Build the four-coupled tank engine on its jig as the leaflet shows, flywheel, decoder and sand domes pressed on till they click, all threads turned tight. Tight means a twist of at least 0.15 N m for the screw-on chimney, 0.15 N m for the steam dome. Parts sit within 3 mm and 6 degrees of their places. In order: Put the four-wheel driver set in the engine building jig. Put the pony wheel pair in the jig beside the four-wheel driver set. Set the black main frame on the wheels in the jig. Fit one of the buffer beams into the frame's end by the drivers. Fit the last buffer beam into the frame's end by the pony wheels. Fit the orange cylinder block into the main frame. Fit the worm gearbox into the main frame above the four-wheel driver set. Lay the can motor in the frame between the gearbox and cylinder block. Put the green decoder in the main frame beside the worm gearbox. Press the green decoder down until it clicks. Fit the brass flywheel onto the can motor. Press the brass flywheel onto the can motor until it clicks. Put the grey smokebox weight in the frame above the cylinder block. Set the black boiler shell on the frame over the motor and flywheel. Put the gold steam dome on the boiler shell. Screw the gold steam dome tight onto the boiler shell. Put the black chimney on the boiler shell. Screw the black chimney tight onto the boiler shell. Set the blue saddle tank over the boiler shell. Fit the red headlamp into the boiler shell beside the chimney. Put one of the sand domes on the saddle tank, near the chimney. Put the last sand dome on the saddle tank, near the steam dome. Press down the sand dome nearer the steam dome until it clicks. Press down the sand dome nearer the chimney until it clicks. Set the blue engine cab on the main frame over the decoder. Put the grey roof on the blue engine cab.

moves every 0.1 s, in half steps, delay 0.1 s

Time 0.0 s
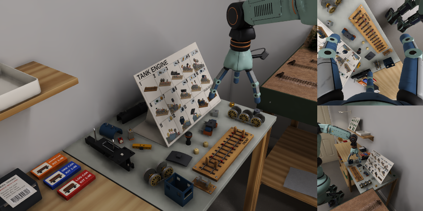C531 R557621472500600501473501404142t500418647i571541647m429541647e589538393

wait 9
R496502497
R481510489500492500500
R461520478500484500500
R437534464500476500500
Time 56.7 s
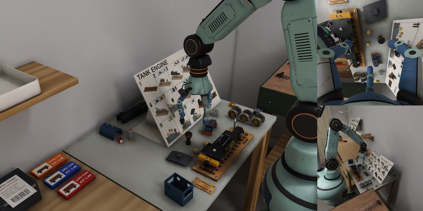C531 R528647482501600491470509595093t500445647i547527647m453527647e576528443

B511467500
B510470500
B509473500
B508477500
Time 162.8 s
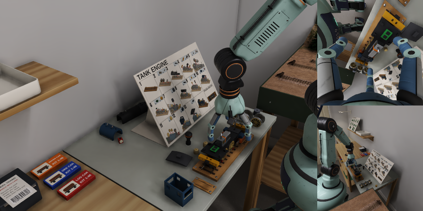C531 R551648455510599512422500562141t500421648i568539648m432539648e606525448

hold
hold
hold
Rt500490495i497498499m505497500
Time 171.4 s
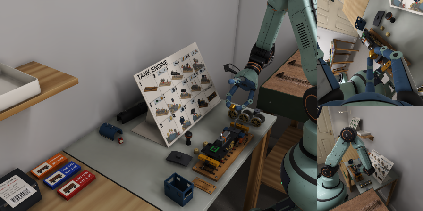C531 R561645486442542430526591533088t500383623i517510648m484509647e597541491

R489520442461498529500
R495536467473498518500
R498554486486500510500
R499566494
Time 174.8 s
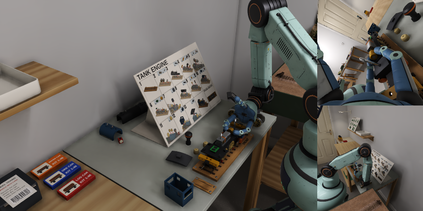C531 R559662476436512424505599511087t500383623i517510648m484509647e590568516

hold
hold
R500498498500498502500
R501498496
R499500496
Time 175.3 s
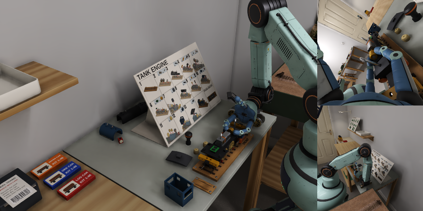C531 R560662476436512424504599511087t500383623i517510648m484509647e589568516

R497500495
R495500495
R497500495
R499500496
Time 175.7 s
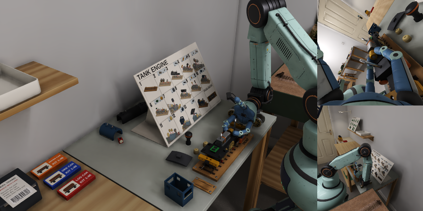C531 R559662475436512424504599511087t500383623i517510648m484509647e588568516

R498500498
R498500498
R498500498
hold
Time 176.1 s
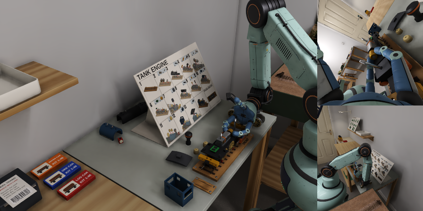C531 R558662474436511424504599511087t500383623i517510648m484509647e588568516

hold
hold
Rt500535522i498498499m501499499
Rt500547524
hold
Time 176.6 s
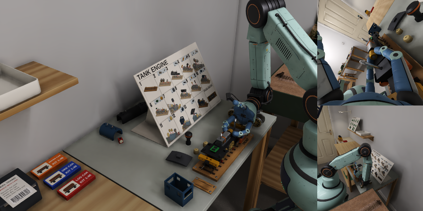C531 R558662474436512424504599511063t500420645i517509648m483509647e588568516

Rt500529505i497499499
Rt500523501m501500500
Rt500520500
Rt500515500
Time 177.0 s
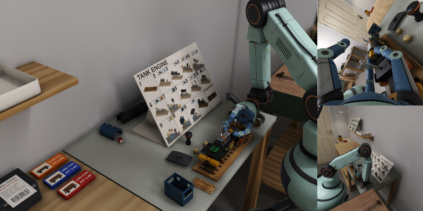C531 R558662474436511424504599511045t500449647i517509648m483510647e588568516

Rt500512500
Rt500512500
Rt500512500
Rt500513500
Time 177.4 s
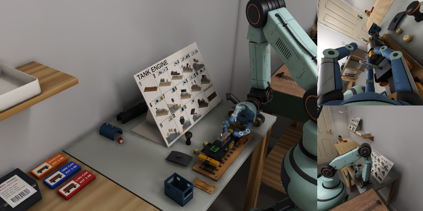C531 R558662474436511424504599511036t500462647i517509648m482510648e588568516

Rt500513500
Ri506504499m495504499
Ri507505499m494504499
R500488500i507505499m494504499
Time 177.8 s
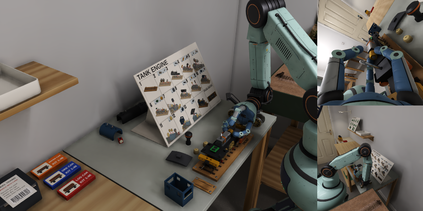C531 R558662474436511424504599511033t500474647i520512647m480512647e588568516

R500468500i502502500m498501500
R502456500505500497500
R504460501509500493500i499499500
R505464505519500483500
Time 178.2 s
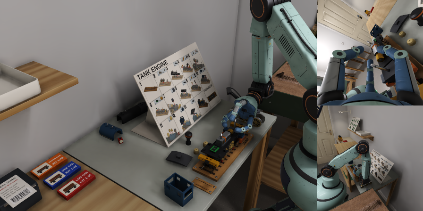C531 R559654474436516424507599515036t500474647i523514647m477513647e590558509

R508464511533498469500
R508468511540498464500
R507476509537498467500
R503490507526498476500
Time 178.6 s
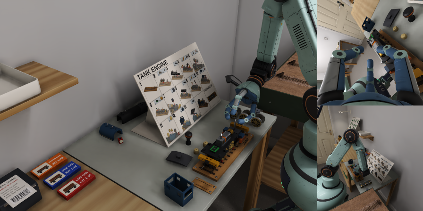C531 R561648477445549433529587540036t500474647i523513647m477513647e596538485

R499506506514498486500
R500512502505498495500
R500506500502500498500
hold
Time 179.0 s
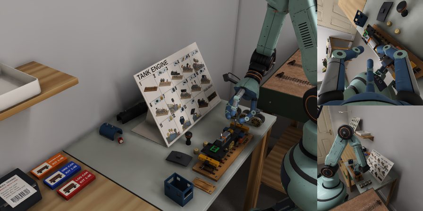C531 R561650477449557436535582546036t500474647i523513647m477513647e596535480

hold
hold
hold
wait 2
Rt500492500i490494502m510494502
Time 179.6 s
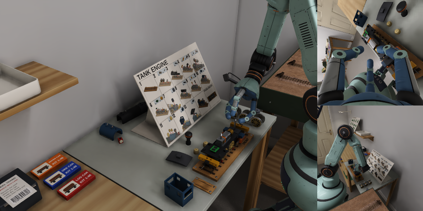C531 R561650477449558436535582546036t500474647i523513647m477513647e596535480

hold
Ri488493500m512493500
Ri490494498m510494498
hold
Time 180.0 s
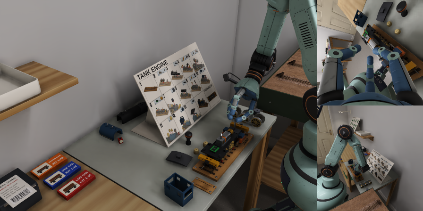C531 R561650477449558436535582546021t500467647i509505647m491505648e596535480

hold
hold
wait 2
R498506502
R496510501
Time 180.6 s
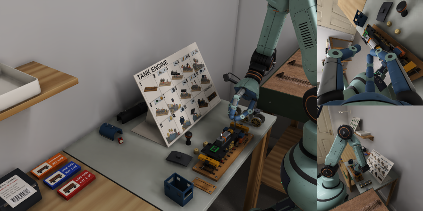C531 R561650477449558436535582546018t500467647i508504647m493504647e596535480

R498512502
R500512502
R500512500
R500510500
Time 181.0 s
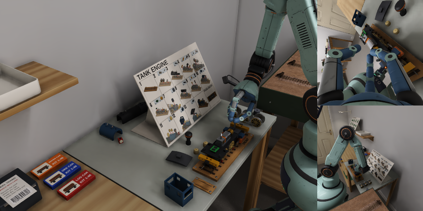C531 R560653478449557436535582546018t500467647i508504647m493504647e595537483

R500510500
R500512500
R500512500
R500510500
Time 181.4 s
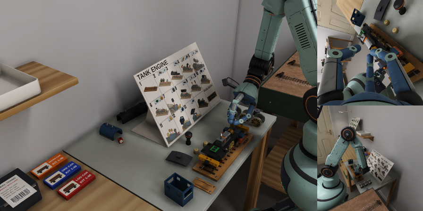C531 R560655478449557436535582546018t500467647i508504647m493504647e594539485

R500510500
R500512500
R500512500
R500510500
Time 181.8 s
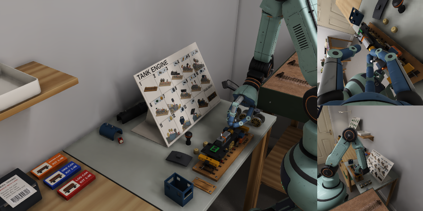C531 R560658478449557436535582546018t500467647i508504647m493504647e593540487

R500510500
R500512500
R500512500
R500512500
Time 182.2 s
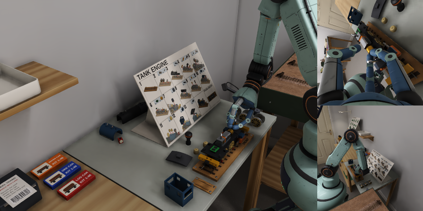C531 R560660478449557436535582546018t500467647i508504647m493504647e592542490

R500512500
R500510500
R498508498
R497504495
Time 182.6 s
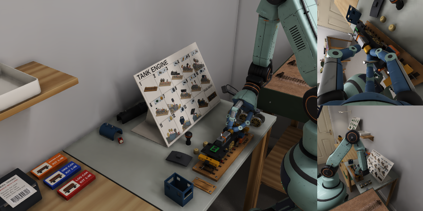C531 R560663477449557436535582546018t500467647i508504647m493504647e591543492

R495502495
R495504495
R495504493
R495504491
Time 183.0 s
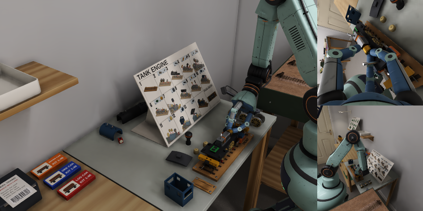C531 R559663477449558436535582546017t500467647i508504647m493504646e590544492

R494504489m500499500
R492506489i498500499
R490506486i496499498m499499500
R490506486i494499497m497498501
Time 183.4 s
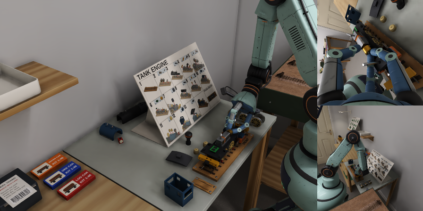C531 R559664476449558436535582546018t500467647i509504647m494505645e590544491

R488508484i493499497m496496503
R489508482i491499496m494495504
R487508482498502500500i489500496m496494503
hold
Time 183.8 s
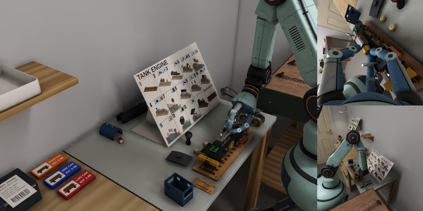C531 R559664476449558436535582546017t500467647i509502647m495503645e590544492

hold
hold
hold
hold
